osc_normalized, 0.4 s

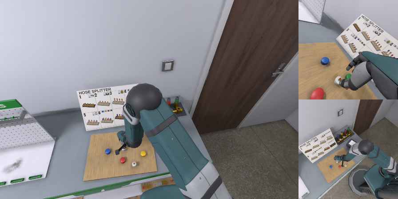R 437 331 96, -5 12 -99, 87 49 2, 21, tips 15 22 124, 15 71 125, 6 44 74. Base. Camera 20 172 928, 69 -1 -73, -2 -100 0

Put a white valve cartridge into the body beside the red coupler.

[-0.004, -0.008, -0.207, 0.000, 0.000, 0.000, 0.56, 0.000, 0.000, 0.000, 0.000, 0.000, 0.000, 0.000, 0.000, 0.000, 0.000, 0.000, 0.000]
